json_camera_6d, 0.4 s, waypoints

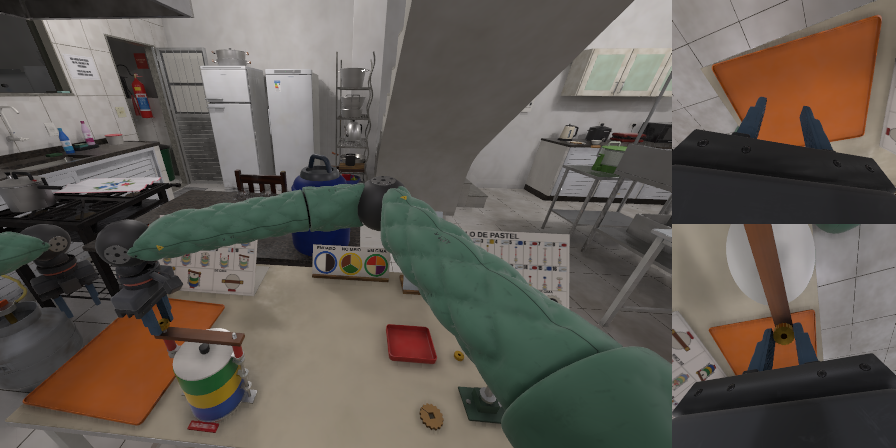R -391 222 567, -1 89 45, -10 45 -89, 27. L -706 230 706, 0 89 45, 59 -36 73, 48. Base. Camera 713, 1 -89 -46
{"right": {"position": [-0.391, 0.222, 0.567], "rotation": [0.995, 0.050, -0.084, -0.097, 0.447, -0.889], "gripper": 0.027}, "left": {"position": [-0.706, 0.230, 0.706], "rotation": [-0.811, -0.267, 0.520, 0.585, -0.363, 0.725], "gripper": 0.048}, "base": [0.000, 0.000, 0.000]}

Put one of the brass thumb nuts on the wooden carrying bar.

{"right": {"position": [-0.391, 0.224, 0.568], "rotation": [0.995, 0.051, -0.083, -0.097, 0.447, -0.889], "gripper": 0.000}, "left": {"position": [-0.706, 0.230, 0.706], "rotation": [-0.811, -0.267, 0.521, 0.585, -0.363, 0.725], "gripper": 0.048}, "base": [0.000, 0.000, 0.000]}
